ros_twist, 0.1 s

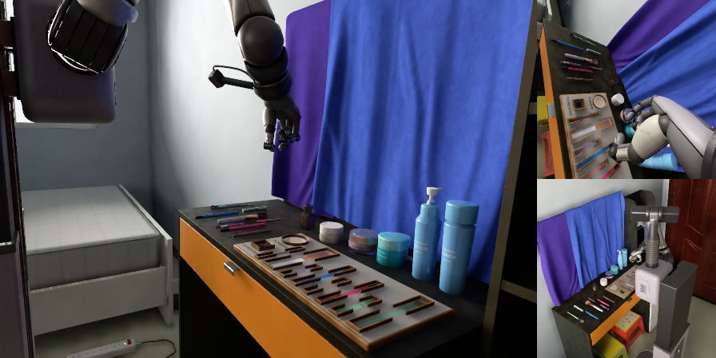R 364 -289 993, 0 -1 -100, 87 50 -1, 15, tips 14 19 90, 14 58 92, 5 36 63, -9 34 55. Base. Camera 6 -849 1061, 51 84 -18, 86 -51 3

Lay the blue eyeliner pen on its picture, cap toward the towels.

twist: {linear: {x: 0.048, y: 0.259, z: 0.022}, angular: {x: 0.05, y: -0.05, z: 0.58}}
gripper: {position: 0.013}
thumb: {thumb_x: 0.000, thumb_y: 0.014, thumb_z: 0.001}
index: {index_x: 0.000, index_y: 0.020, index_z: 0.010}
middle: {middle_x: 0.000, middle_y: 0.000, middle_z: 0.000}
ring: {ring_x: 0.000, ring_y: 0.000, ring_z: 0.000}
cmd_vel: {linear: {x: 0.000, y: 0.000}, angular: {z: 0.00}}
